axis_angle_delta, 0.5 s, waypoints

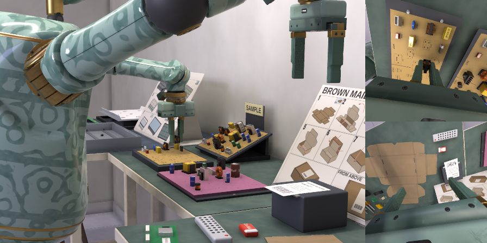R 507 -425 322, 0 0 -100, 0 100 0, 110. L 488 402 71, 0 0 -100, 100 9 0, 16. Base. Camera 26 -1262 374, 28 95 -14, 96 -28 0

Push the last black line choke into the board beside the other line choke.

right position: 0.0 0.0 0.0
left position: -1.2 3.9 -2.4; rotation: 0.97 0.20 0.17 0.3; gripper: 0.0
base: 0.0 0.0 0.0
